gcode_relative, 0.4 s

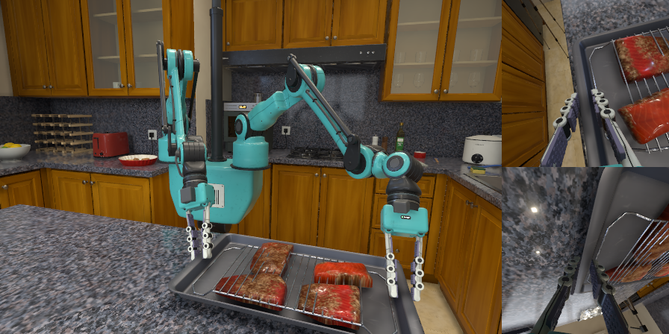R 605 239 43, 43 29 -86, 3 94 34, 20. L 614 683 42, 55 1 -84, -1 -100 -1, 25. Camera 1204 549 382, -94 -29 -19, -30 95 1

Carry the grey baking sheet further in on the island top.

T1 G91 G1 X-0.1 Y-9.2 Z23.4 A0.0 B0.0 C0.0 S0.3
T2 G91 G1 X0.2 Y-9.3 Z23.6 A0.0 B0.0 C0.0 S0.9
